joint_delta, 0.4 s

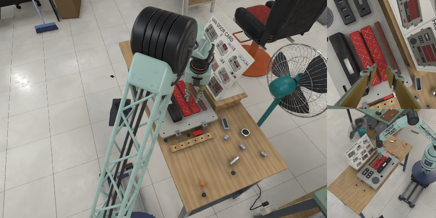R joints 48 37 97 1 45 -17, 568 -592 112, 2 0 -100, -52 -85 -1, 38. Torso joints 30. Base. Camera -38 -177 1036, 53 -21 -82, -36 -93 0

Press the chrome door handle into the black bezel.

R563470563490474573500 B500500500
